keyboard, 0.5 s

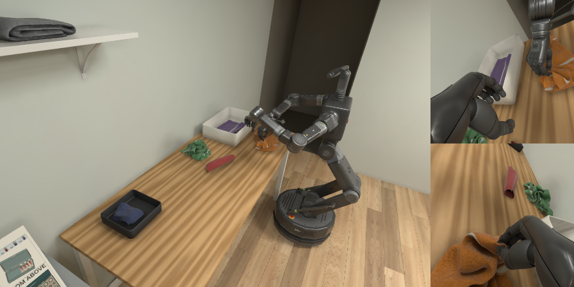R 433 959 1757, 0 100 0, -86 0 -51, 0, tips 18 50 120, 20 59 126, 3 53 123, -12 50 122, -28 53 109. L 299 789 1593, -1 98 17, 5 18 -98, 45, tips 15 -17 124, 21 -76 125, 4 -77 125, -12 -77 122, -28 -79 109. Base. Camera 1052, 2 50 86, 100 -5 0

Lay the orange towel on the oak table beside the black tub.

R> s1 e1 z22 thumb -5 -45 16 index 2 27 8 middle 0 19 6 ring 0 14 0 little -1 13 0
